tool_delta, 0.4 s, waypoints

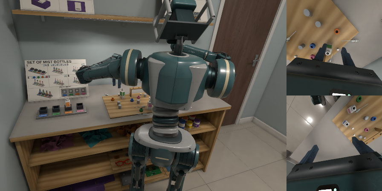R 229 407 1162, 0 100 0, -99 0 17, 110. L -162 536 1221, 0 100 0, -76 0 65, 47. Base. Camera 663, 3 44 90, 100 -8 0

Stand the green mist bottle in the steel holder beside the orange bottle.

R500500500 L459488511500500514500 B500500500
